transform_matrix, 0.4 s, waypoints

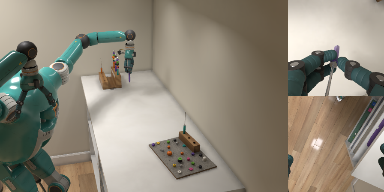R 277 -283 1167, -1 0 -100, 47 88 0, 126, tips 0 -75 146, 12 74 147, -12 74 147. L 350 655 985, -1 -6 -100, 10 99 -6, 0, tips 0 9 144, 12 -7 146, -12 -7 146. Base. Camera 1008 -1279 1772, -25 87 -43, 96 28 0
right matrix: -0.882 0.471 -0.006 0.277 0.471 0.882 0.000 -0.283 0.005 -0.003 -1.000 1.167; gripper: 0.126; thumb: 0.000 -0.075 0.146; index: 0.012 0.074 0.147; middle: -0.012 0.074 0.147
left matrix: -0.995 0.101 -0.009 0.350 0.101 0.993 -0.061 0.655 0.003 -0.061 -0.998 0.985; gripper: 0.000; thumb: 0.000 0.009 0.144; index: 0.012 -0.007 0.146; middle: -0.012 -0.007 0.146
base: 0.000 0.000 0.000

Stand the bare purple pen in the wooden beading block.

right matrix: -0.882 0.471 -0.007 0.278 0.471 0.882 0.001 -0.284 0.006 -0.003 -1.000 1.166
left matrix: -0.995 0.101 -0.010 0.351 0.101 0.993 -0.060 0.654 0.004 -0.060 -0.998 0.985; thumb: 0.000 0.003 0.141; index: 0.012 -0.002 0.144; middle: -0.012 -0.002 0.144
base: -0.008 0.011 0.000
